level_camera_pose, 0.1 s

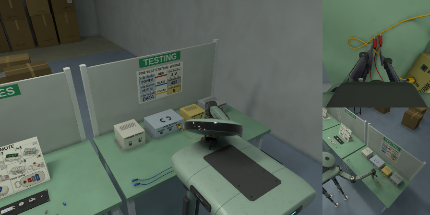R 333 1089 1498, -6 100 7, -67 -9 73, 18. Base. Camera 1966, -1 50 87, 100 2 0
R583772625494600507433491573018 B500500500

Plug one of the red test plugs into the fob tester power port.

R580778621486598515434480572018
